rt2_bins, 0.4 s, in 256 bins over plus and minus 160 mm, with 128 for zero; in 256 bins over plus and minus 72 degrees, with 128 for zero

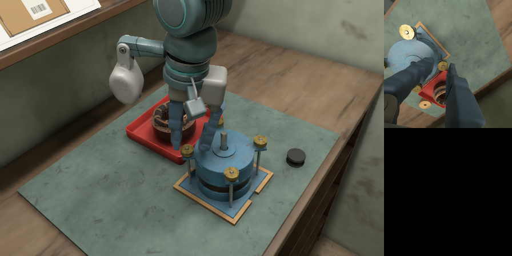R 570 -209 145, 14 2 -99, 97 17 14, 31. Camera 412 180 545, 25 -70 -66, -96 -28 -6

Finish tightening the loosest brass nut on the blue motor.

0 98 141 152 128 128 205 166
